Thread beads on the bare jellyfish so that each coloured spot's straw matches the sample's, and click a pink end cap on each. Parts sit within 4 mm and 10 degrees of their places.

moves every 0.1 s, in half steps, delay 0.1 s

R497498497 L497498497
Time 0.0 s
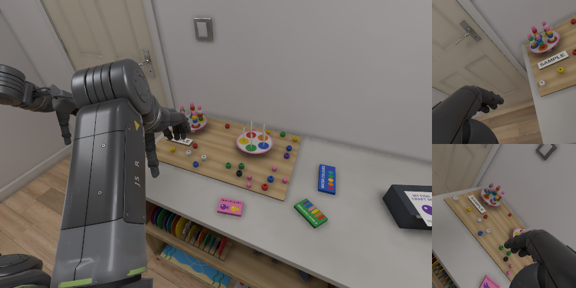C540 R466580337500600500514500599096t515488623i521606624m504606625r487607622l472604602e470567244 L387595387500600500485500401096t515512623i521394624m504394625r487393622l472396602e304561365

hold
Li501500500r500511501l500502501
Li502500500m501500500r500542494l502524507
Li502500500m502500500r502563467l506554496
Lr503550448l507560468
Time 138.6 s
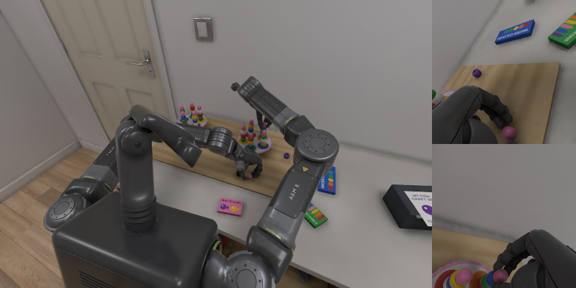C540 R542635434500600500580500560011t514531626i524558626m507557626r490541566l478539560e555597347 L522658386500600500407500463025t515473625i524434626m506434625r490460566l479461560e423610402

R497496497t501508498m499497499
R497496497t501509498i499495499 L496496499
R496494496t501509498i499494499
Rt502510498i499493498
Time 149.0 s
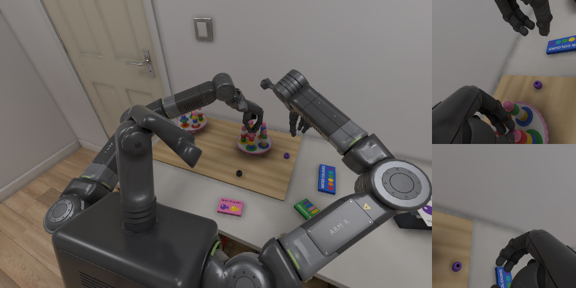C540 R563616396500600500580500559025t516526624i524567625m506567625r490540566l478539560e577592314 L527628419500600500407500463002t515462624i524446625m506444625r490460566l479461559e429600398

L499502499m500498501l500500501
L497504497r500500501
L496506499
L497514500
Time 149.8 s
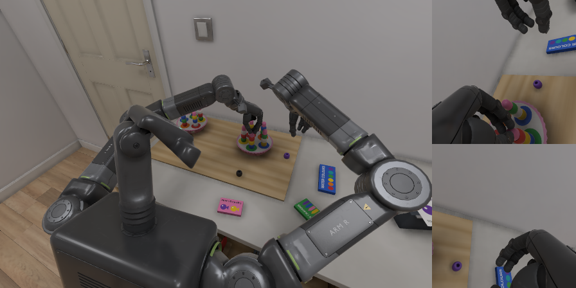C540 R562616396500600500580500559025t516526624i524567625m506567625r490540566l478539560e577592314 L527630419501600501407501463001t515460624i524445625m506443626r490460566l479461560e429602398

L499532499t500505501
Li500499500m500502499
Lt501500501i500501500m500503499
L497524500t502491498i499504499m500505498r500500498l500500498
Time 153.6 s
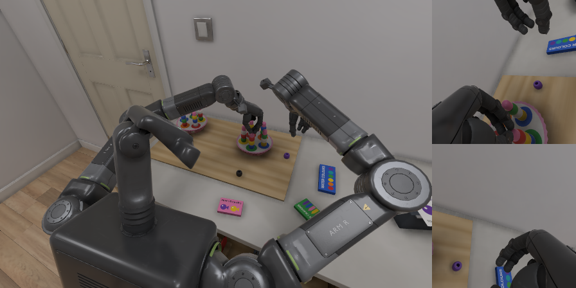C540 R562616396500600500580500559025t516526624i524567625m506567625r490540566l478539560e577592314 L527630419502600501407502463000t515459622i523446624m506445623r490460562l479461556e429601398

hold
hold
L499518499t501499500i500499500m500500501r500500501
L496500499t500504501i501494501m500495502r500500502l500500502
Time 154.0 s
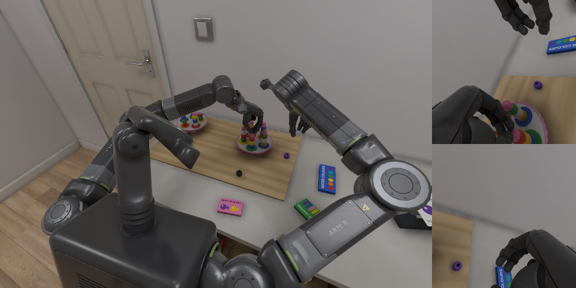C540 R562616396500600500580500559025t516526624i524567625m506567625r490540566l478539560e577592315 L527630419501600501407502463000t515459622i523446624m506446623r490459561l479460556e429601398

L490478496t500511502i501490501m500490502l500501503
L478454491t500513502i501489501m500488501r500500502
L449436482t500510501r500500502l500501502e459468504
L422438476i500497500e433470510
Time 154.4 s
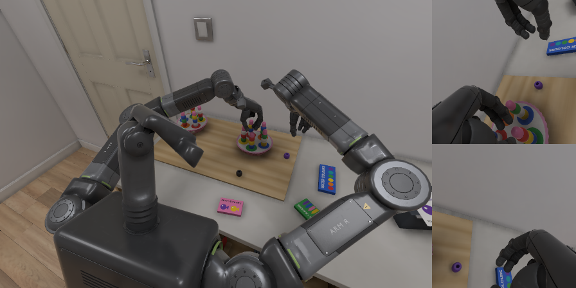C540 R563616396500600500580500559025t516526624i524567625m506567625r490540566l478539560e577592314 L525624418500600500407500463020t515470624i524435625m506435625r490459564l479461558e428599398

L406454476r500500502e419482514
L401470474r500501501e412492513
L398482474e409500510
L396488472e407506506
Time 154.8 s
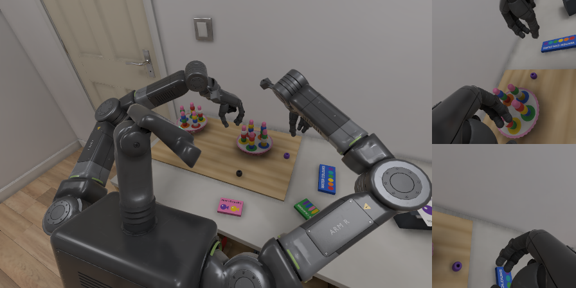C540 R562616396500600500580500559025t516526624i524567625m506567625r490540566l478539560e577591314 L504615412501600501407501463025t515473624i524434625m506433625r490460566l478461559e410594400

L400496471e411510501
L411502474e419516498
L432508483e439516497
L457512488e460512497
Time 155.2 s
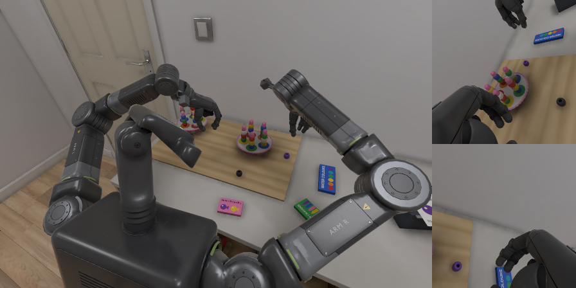C540 R562616396500600500580500559025t516526624i524567625m506567625r490540566l478539560e577592314 L484614407501600501407501463025t515473624i524434625m506433625r490460566l478461559e390596401

L480510493
hold
L499498499
hold
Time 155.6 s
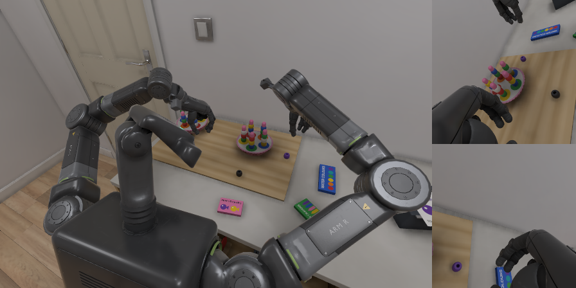C540 R562616396500600500580500559025t516526624i524567625m506567625r490540566l478539560e577592314 L480616406500600500407500463025t515473624i524434625m506433625r490460566l478461559e385597400

hold
hold
hold
hold
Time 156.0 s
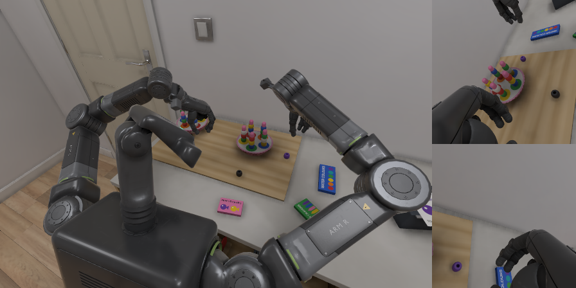C540 R562616396500600500580500559025t516526624i524567625m506567625r490540566l478539560e577592314 L480616406500600500407500463025t515473624i524434625m506433625r490460566l478461559e385597400

hold
hold
hold
hold
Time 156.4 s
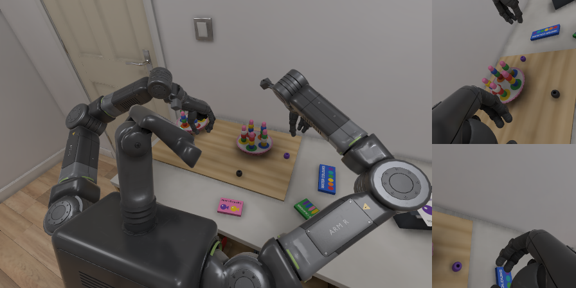C540 R562616396500600500580500559025t516526624i524567625m506567625r490540566l478539560e577592314 L480616406500600500407500463025t515473624i524434625m506433625r490460566l478461559e385597400

done
